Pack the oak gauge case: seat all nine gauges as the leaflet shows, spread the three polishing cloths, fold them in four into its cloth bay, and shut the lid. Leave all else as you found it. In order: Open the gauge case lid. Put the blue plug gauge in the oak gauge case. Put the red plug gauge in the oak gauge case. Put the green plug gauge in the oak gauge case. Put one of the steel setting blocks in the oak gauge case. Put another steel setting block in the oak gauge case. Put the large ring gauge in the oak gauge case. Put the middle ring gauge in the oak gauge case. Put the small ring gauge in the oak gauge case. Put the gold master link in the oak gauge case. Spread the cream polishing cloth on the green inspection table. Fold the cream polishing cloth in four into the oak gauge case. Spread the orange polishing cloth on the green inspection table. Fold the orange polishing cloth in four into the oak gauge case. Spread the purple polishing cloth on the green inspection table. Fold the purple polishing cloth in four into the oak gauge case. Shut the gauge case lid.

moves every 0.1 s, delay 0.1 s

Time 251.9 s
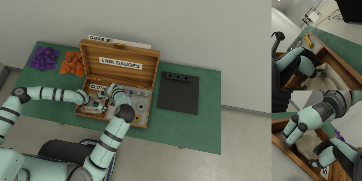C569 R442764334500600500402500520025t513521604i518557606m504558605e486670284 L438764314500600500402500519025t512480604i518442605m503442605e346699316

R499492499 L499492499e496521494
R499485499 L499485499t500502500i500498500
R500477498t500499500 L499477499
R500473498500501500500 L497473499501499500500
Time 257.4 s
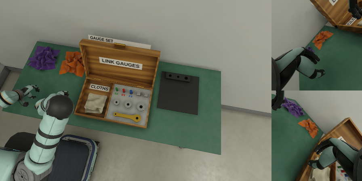C569 R385738325501600500519500598031t513518604i518560605m504561605e430640284 L337738334501600500480500402030t512482604i518439605m503439605e262682327

hold
hold
hold
hold
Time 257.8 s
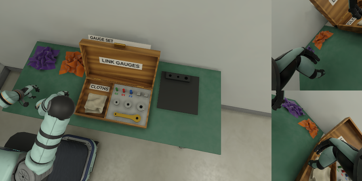C569 R386738324500600500520500598031t513518604i518560605m504561605e429640284 L339738334500600500480500402030t512482604i518439605m503439605e261682327

hold
hold
hold
R502500504t500498500i500502500m500502500 L503500503t500502500i500498500m500498500
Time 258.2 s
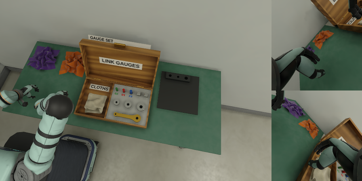C569 R385738324501600500519500598031t513518604i518560605m504561605e429640284 L337738334500600500480500402030t512482604i518439605m503439605e261682327

R501502510500499500500e505510504 L503503508
R500505516e509517506 L503506514500501500500t500502500
R500506521500499500500 L505508519
R500508526500498500500 L507510525500501500500
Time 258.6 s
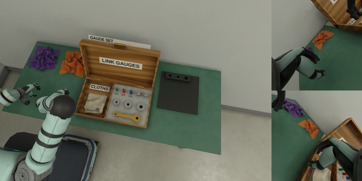C569 R386739329501600500518500598034t513516604i518562605m504563605e431644286 L339740338500600500480500402033t512483604i518438605m503438605e261684327

R500509531501497501500 L508511528501502500500
R501510533 L508512529501502499500
R502510533501498500500 L509512530501502499500
R501510533501497500500 L509512530
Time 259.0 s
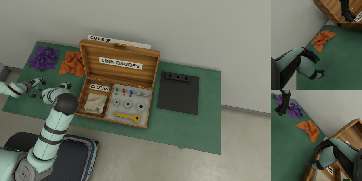C569 R386744342500600499516500599034t513516604i518562605m504563605e430650290 L342745350500600499478499403033t512484604i518437605m503437605e263689328

R501510533501497500500e489516513 L508512530501502500500
R501510533501498500500e486514513 L508512530
R500509533501498501500 L509512530501501499500
R501510533501498501500 L509512530501502499500
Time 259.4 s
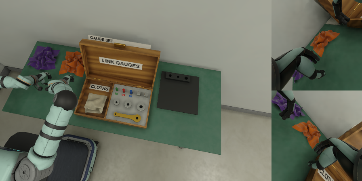C569 R386749358500600499512501599034t513516604i518562605m504563605e425656296 L346751364499600499475499403034t512484604i518437605m503437605e268694328

R502512533501498500500 L509513529
R503515531 L509512530501502499500
R505517530 L508512530
R506518529 L508512530501501500500
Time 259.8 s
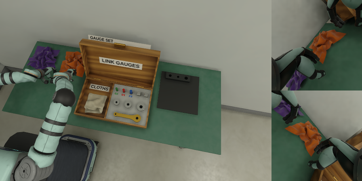C569 R387755372500600499509501600034t513516604i518562605m504563605e419666301 L350758378500600499473499404034t512484604i518437605m503437605e275698328

R505518528 L509513530501502500500
R505519527 L508515527
R505520524 L506517523
R503519514 L504517515
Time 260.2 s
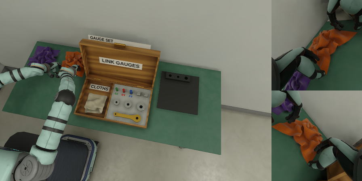C569 R390764386500600499509501600034t513516604i518562605m504563605e414681304 L354765391500600499470499404034t512484604i518437605m503437605e287703327

R501517504 L502515506
R500511500 L500510500
R499506498 L499505498
L499502498
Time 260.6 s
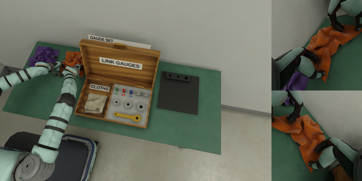C569 R391772390500600499509501600034t513516604i518562605m504563605e410692305 L355772396500600499470499404034t512484604i518437605m503437605e295707324

hold
hold
hold
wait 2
R499498497 L498497497
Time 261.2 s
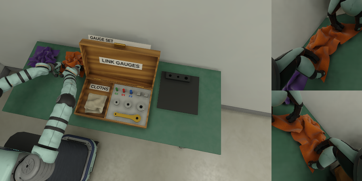C569 R391773390500600500509500600034t513516604i518562605m504563605e409693304 L355773396500600500470500404033t512484604i518438605m503437605e296707324

hold
hold
hold
R499498498t500505500i500496500m500496500 L500499499t500495500i500505500m500504500
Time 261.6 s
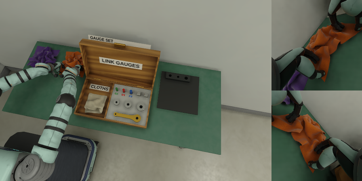C569 R391773390500600500509500600034t513516604i518562605m504563605e409693305 L354773396500600500471500404034t512484604i518438605m503437605e295707324

R499499499
R500499499t500505500m500496500 L500499499i500505500m500504500
R500498500t500504500i500497500m500496500 L500499500t500496500i500505500m500504500
Rt500504500i500497500m500496500 Li500505500m500504500
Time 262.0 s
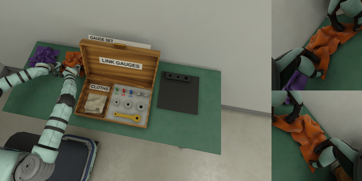C569 R391773390500600500509500600027t513520604i518559605m504559605e409693305 L355773396500600500470500404025t512479604i518442605m503441605e296707324

R500499499i500497500m500496500 L500499500t500497500i500505500m500504500
R500499499t500504500i500497500m500496500 Lt500496500i500505500m500504500
R500498499i500497500m500496500 L500499499i500505500m500504500
R500498499t500504500i500497500m500496500 Lt500496500i500505500m500504500
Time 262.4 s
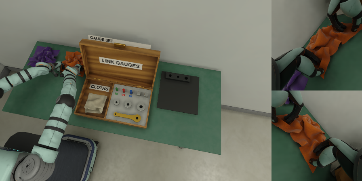C569 R391773391500600500509500600019t513524604i518556605m504555605e408694304 L355773397500600500471500404017t512476604i518447605m503446605e297707324

Rt500504500i500497500m500495500 Lt500496500i500505500m500504500
Rt500504500i500497500m500495500 Lt500496500i500505500m500504500
Rt500504500i500497500m500495500 Lt500496500i500505500m500504500
Rt500504500i500497500m500495500 Lt500496500i500506499m500504500
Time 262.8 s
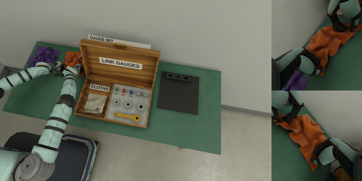C569 R391773391500600500509500600010t513528604i518552605m504549605e408695304 L355773397500600500471500404008t512472604i518453606m503450605e298707323

Rt500504500i500496500m500495500 Lt500496500i500506499m500504500
Rt500504500m500495500 Lt500495500i500505499m500505500
Rt500504500i500496500m500495500 Lt500495500i500505499m500505500
Rt499505500i500496500m500495500 Lt500494499m500505500
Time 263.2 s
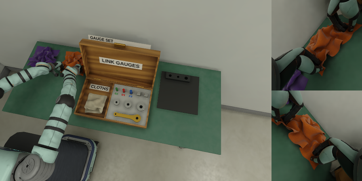C569 R391773391500600500509500600002t513532605i518548605m504544605e408695304 L355773397500600500471500404001t512469605i518457606m503455605e298707323

Rt499505500i500496500m500495499 Lt500499499i499502499m500505500
Rt499506499i500495500m500496499 Lt501492498i498506498m500502499
Rt500503499i500494500 Lt502482494i498512495m501504497
R500500498i500494499 Lt503474489i498518492m501506496
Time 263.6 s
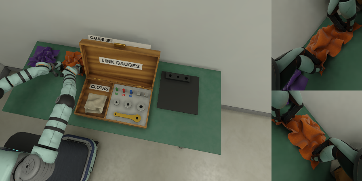C569 R391773391500600500509500600000t513533606i518546606m503541607e408695304 L355773397500600500471500404000t512470605i518457606m503459606e298707323

Rt500505499i500497499 Lt503472487i497519491m501508495
Rt501514496i499493497m501495497
Rt502523491i498487494m501492495
Rt503531487i498482492m501489494
hold
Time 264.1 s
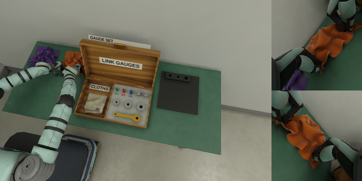C569 R391772391500600500509500600000t513533606i517543606m504540606e408695304 L355773397500600500471500404000t512469605i518458605m504458606e298707323

R500500498 L498498498
R499497497 L497495498
R499493495 L496491497
R499487493500501500500e504483502 L495486495500499500500
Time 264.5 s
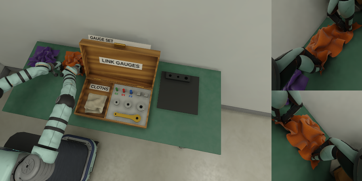C569 R390772391500600500509500600000t513534606i517543606m504540606e408694305 L354772397500600500471500404000t512469605i518458605m504458606e297707324

R497481492 L492481493500498500500e482489507
R497477490500502500500 L489477492500498500500
R497474489500502500500 L487474493500498500500
R497474489500502500500 L486474493500498500500
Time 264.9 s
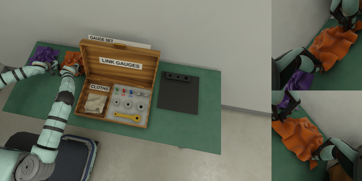C569 R390765389500600500511500599000t513535606i517542606m504540606e411684305 L351765395500600500473500404000t512469605i518458605m504458606e288703327

R497475489499503500500 L486475493500498500500
R498475489499503500500 L486475494499497500500
R498475490500503500500 L486475494499497500500
R498475490e501479496 L487474494500498500500
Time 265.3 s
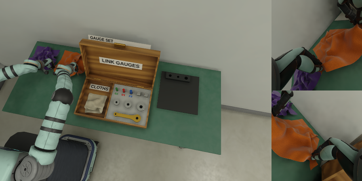C569 R389755385500600500515500599000t513535606i517542606m504540606e414672304 L345755392500600501476500403000t512469605i518458605m504458606e278697329

R498476490499502500500 L487476494500498500500
R498480491499502500500 L489480495499498500500
R498486493 L493486496
R499491496500501500500 L496490498500499500500
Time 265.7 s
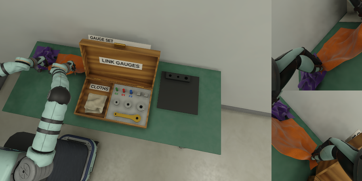C569 R388745381500600500518500598000t513535606i517542606m504540606e415663301 L340745390500600500479500402000t512469605i518458605m504458606e271692329

R500495498 L498494498
R500497498
hold
hold
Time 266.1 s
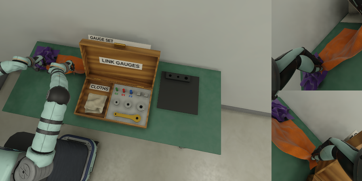C569 R388743381500600500519500598000t513535606i517542606m504540606e415661301 L339743390500600500480500402000t512469605i518458605m504458606e269690329

hold
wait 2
R501494498 L499494499
R501488498 L498488499
R501481497 L497482498
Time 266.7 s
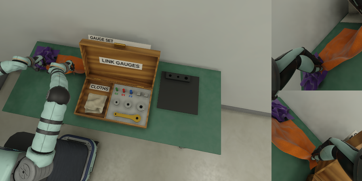C569 R388742380500600500519500598000t513535606i517542606m504540606e415660301 L338742390500600500480500402000t512469605i518458605m504458606e269690329

R501476497 L496477498
R502471496 L494470498
R501467496 L493466498
R501466495e502484492 L493467497
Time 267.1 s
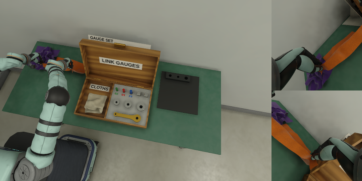C569 R388732380500600500519500598000t513535606i517542606m504540606e417655298 L336732390500600500480501402000t512469605i518458605m504458606e267685328

R501470493e501485492 L493470496e496482499
R500482488 L493480490
R498494482 L493492483
R496506476 L493506477
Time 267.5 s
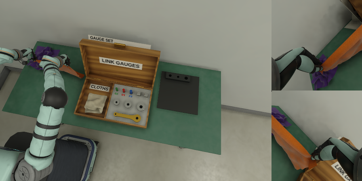C569 R388721377500600500519500598000t513535606i517542606m504540606e419647294 L333721388500600501480501402000t512469605i518458605m504458606e263678328

R495514472 L492514473
R495518470 L492518471
R495519470e505502499 L493519471
R495520472499500500500e509508501 L493521473
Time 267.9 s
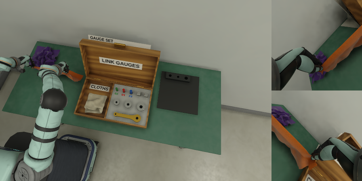C569 R386727366500600501519499598000t513535606i517542606m504540606e420643291 L330726377500600501480501402000t512469605i518458605m504458606e256679325

R496522474e508511503 L494523474
R497523475e504510504 L495523474
R497524475 L495524475
R496524474 L494524475
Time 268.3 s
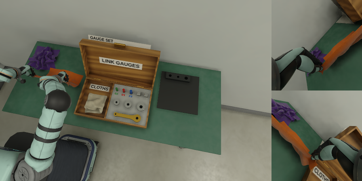C569 R384736354500600500519500598000t513535606i517542606m504539606e423646292 L328736366500600501480501402000t512469605i518458605m504458605e251683324

R496524474 L494524475
R496524475 L494524475
R496524475 L495524475
R496524474 L495524475
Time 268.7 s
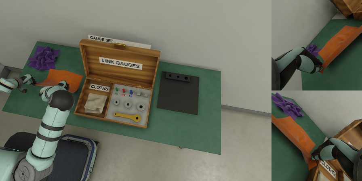C569 R382747344500600500519500598000t513535606i517542606m504539606e424651294 L325747355500600501480501402000t512469605i518458605m504458605e248688322

R496524474 L495524474
R496523474e508526506 L495523474
R496522473e513533504 L494522473
R496521472e512534503 L494521472
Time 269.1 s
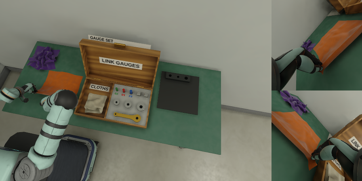C569 R379758333500600500519500598000t513535606i517542606m504539606e426660297 L323757344500600501480501402000t512469605i518458605m504458605e246695321

R496520472e510534502 L495520472
R497517476e508531501 L496517476
R498512483e506523500 L496512482
R498507489e503515500 L497507489
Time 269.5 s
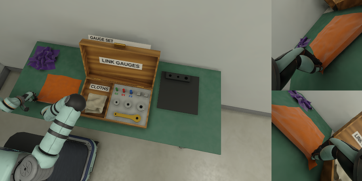C569 R377766322500600500519500598000t513535606i517543606m504539606e430674298 L321766333500600500480501402000t512469605i518458606m504458605e245703318

R500504493e503511499 L498504493
Re502506499
hold
hold
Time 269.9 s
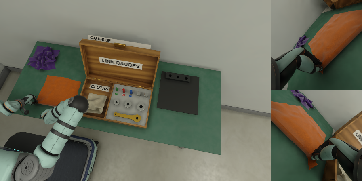C569 R377769319500600500519500598000t513535606i517543606m504539606e431679298 L320768330500600500480500402000t512468605i518458606m504458605e244705318

R500497500 L500497500
R500495501 L501495500
R500491501 L502491501
R499488502 L503488501
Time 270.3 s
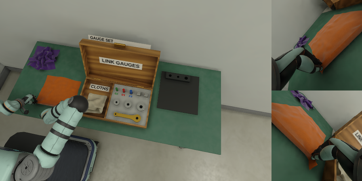C569 R376767319500600500519500598000t513535606i517543606m504539606e431678298 L321767330500600500480500402000t512468605i518458606m504458605e244704318

R498485503 L504485501
R498484503 L504483502
R498486503 L504486501e504489505
R498489502 L503489501
